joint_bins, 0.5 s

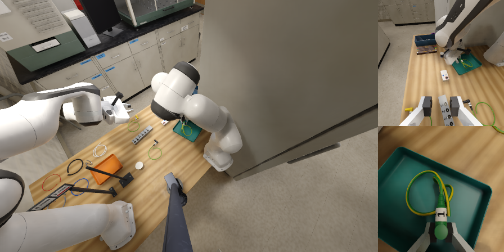R joints -111 -37 121 147 62 68 -8, 364 -293 35, -46 35 -81, 61 79 0, 11. L joints 24 -2 7 136 85 47 57, 487 5 296, 2 -86 -52, -100 -2 0, 26. Camera -104 -36 897, 42 -27 -86, -54 -84 0

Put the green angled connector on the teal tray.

123 122 135 125 134 128 124 0 128 128 128 128 128 128 128 84
